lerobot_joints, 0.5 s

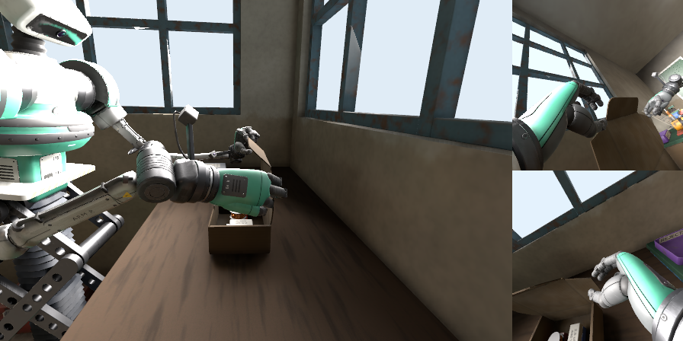R joints 18 30 1 103 61 -48 43, 597 -217 194, 33 83 -44, 94 -35 5, 26, tips 15 27 124, 24 67 125, 6 68 125, -10 40 66, -22 39 60. L joints 34 16 -3 66 133 -75 -96, 579 127 230, 34 -93 -16, -1 16 -99, 26, tips 15 -27 124, 24 -67 125, 6 -67 125, -10 -41 66, -21 -39 59. Torso joints 272. Base. Camera 554 -697 360, 6 97 -25, 100 -5 2
{"right_j1.pos": 18.5, "right_j2.pos": 29.8, "right_j3.pos": 0.7, "right_j4.pos": 102.5, "right_j5.pos": 61.0, "right_j6.pos": -48.3, "right_j7.pos": 43.2, "right_grip.pos": 27, "right_thumb_x.pos": 15.1, "right_thumb_y.pos": 26.7, "right_thumb_z.pos": 124.1, "right_index_x.pos": 23.7, "right_index_y.pos": 67.1, "right_index_z.pos": 125.2, "right_middle_x.pos": 6.1, "right_middle_y.pos": 67.6, "right_middle_z.pos": 125.1, "right_ring_x.pos": -9.9, "right_ring_y.pos": 40.0, "right_ring_z.pos": 66.2, "right_little_x.pos": -21.6, "right_little_y.pos": 38.9, "right_little_z.pos": 59.6, "left_j1.pos": 34.2, "left_j2.pos": 15.8, "left_j3.pos": -2.9, "left_j4.pos": 66.0, "left_j5.pos": 133.0, "left_j6.pos": -75.3, "left_j7.pos": -95.5, "left_grip.pos": 27, "left_thumb_x.pos": 15.4, "left_thumb_y.pos": -26.5, "left_thumb_z.pos": 124.0, "left_index_x.pos": 23.6, "left_index_y.pos": -66.9, "left_index_z.pos": 125.3, "left_middle_x.pos": 6.0, "left_middle_y.pos": -67.4, "left_middle_z.pos": 125.3, "left_ring_x.pos": -9.9, "left_ring_y.pos": -40.6, "left_ring_z.pos": 66.1, "left_little_x.pos": -21.1, "left_little_y.pos": -39.2, "left_little_z.pos": 59.2, "t1.pos": 271.6, "forward.pos": 0.0, "left.pos": 0.0, "turn_left.pos": 0.0}

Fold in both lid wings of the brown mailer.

{"right_j1.pos": 18.5, "right_j2.pos": 29.8, "right_j3.pos": 0.7, "right_j4.pos": 102.6, "right_j5.pos": 61.0, "right_j6.pos": -48.3, "right_j7.pos": 43.3, "right_grip.pos": 27, "right_thumb_x.pos": 14.8, "right_thumb_y.pos": 26.5, "right_thumb_z.pos": 124.2, "right_index_x.pos": 23.3, "right_index_y.pos": 67.2, "right_index_z.pos": 125.2, "right_middle_x.pos": 6.1, "right_middle_y.pos": 67.7, "right_middle_z.pos": 125.1, "right_ring_x.pos": -10.0, "right_ring_y.pos": 40.0, "right_ring_z.pos": 65.9, "right_little_x.pos": -21.5, "right_little_y.pos": 38.9, "right_little_z.pos": 60.0, "left_j1.pos": 37.0, "left_j2.pos": 31.1, "left_j3.pos": -14.3, "left_j4.pos": 77.9, "left_j5.pos": 123.7, "left_j6.pos": -60.0, "left_j7.pos": -53.8, "left_grip.pos": 26, "left_thumb_x.pos": 15.7, "left_thumb_y.pos": -26.7, "left_thumb_z.pos": 124.0, "left_index_x.pos": 23.8, "left_index_y.pos": -66.6, "left_index_z.pos": 125.1, "left_middle_x.pos": 5.9, "left_middle_y.pos": -68.1, "left_middle_z.pos": 124.9, "left_ring_x.pos": -10.0, "left_ring_y.pos": -40.6, "left_ring_z.pos": 65.8, "left_little_x.pos": -21.5, "left_little_y.pos": -39.4, "left_little_z.pos": 58.7, "t1.pos": 271.1, "forward.pos": -0.1, "left.pos": 0.0, "turn_left.pos": 0.0}
